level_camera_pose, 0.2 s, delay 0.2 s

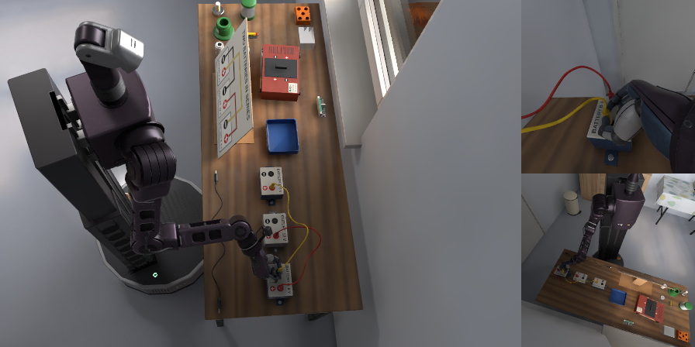R 159 1430 256, 77 64 -6, -10 3 -99, 3, tips 13 26 91, 16 46 92, 5 37 53, -9 36 47, -18 35 42. Base. Camera 1503, 6 92 38, 100 -7 0
R540857314577564494490503401003t500500500i500500500m500500500r500500500l500500500 B500500500

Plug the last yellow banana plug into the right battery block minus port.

R540859314576564494490503401000t503520487i505480484
